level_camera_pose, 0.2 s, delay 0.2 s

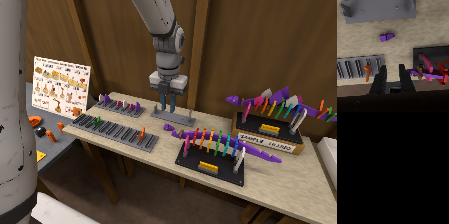R 1 327 450, 0 100 -1, 93 0 -37, 22. Base. Camera 471, 0 61 79, 100 -1 0
R500582363500600499593500463022 B500500500

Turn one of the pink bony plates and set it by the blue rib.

R483587380499600499593500463022
